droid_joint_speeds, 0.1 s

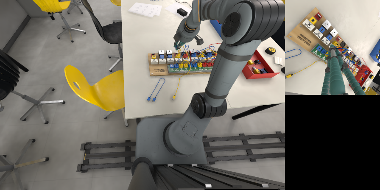R joints 41 -48 14 104 -16 44 -95, 623 -60 185, 41 1 -91, 91 6 41, 12. Torso joints 635. Base. Head 0 63. Camera 3 169 699, 45 0 -89, 0 -100 0

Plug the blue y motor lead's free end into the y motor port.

[-0.07, 0.07, 0.31, 0.64, -0.34, -1.70, 1.19, 1.00, 0.000, 0.000, 0.000, 0.00, 0.00, 0.00]
